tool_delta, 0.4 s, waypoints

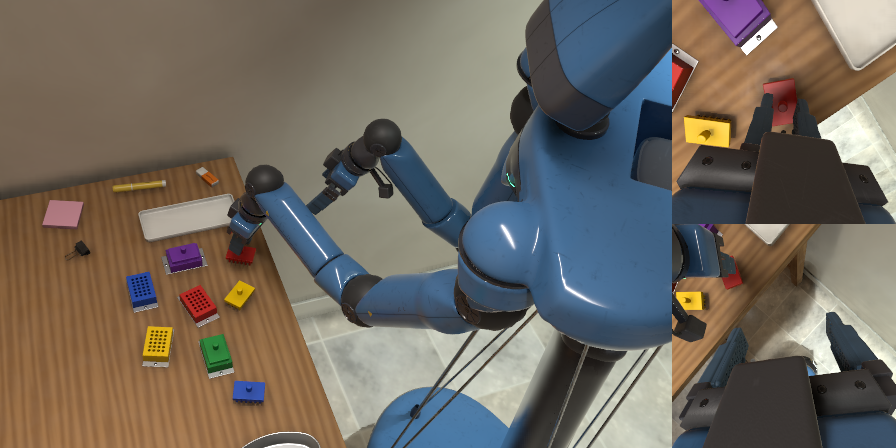R 70 1328 1283, -47 87 16, 32 0 95, 94. L -100 1443 1225, -23 97 12, 48 0 88, 26. Camera 1497, 6 74 67, 100 -7 0

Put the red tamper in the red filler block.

R500500500 L496500513500501500500
